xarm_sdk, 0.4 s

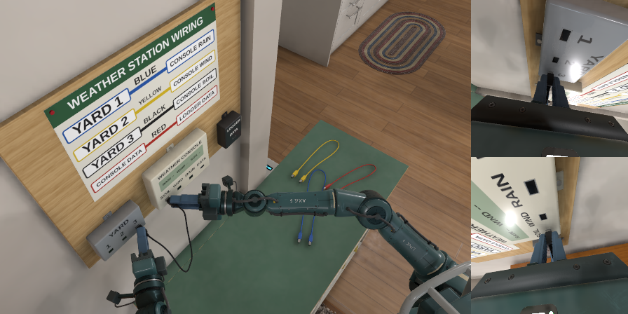R 719 105 441, 80 60 -2, -2 -1 -100, 12. L 718 224 440, 81 -59 -1, 0 -1 100, 12. Base. Camera 257 415 1304, 39 -48 -79, -78 -63 -1
right.set_servo_cartesian([719.4, 105.1, 440.6, -91.2, -0.1, -53.5])
right.set_gripper_position(90)
left.set_servo_cartesian([717.6, 224.3, 440.2, 90.5, -0.2, 54.1])
left.set_gripper_position(91)
base.move(0.0, 0.0, 0.0)

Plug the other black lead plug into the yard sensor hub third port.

right.set_servo_cartesian([733.6, 100.9, 439.6, -90.8, -0.1, -54.4])
right.set_gripper_position(2)
left.set_servo_cartesian([723.0, 226.1, 439.2, 90.3, -0.3, 54.4])
left.set_gripper_position(3)
base.move(0.1, 0.0, 0.0)
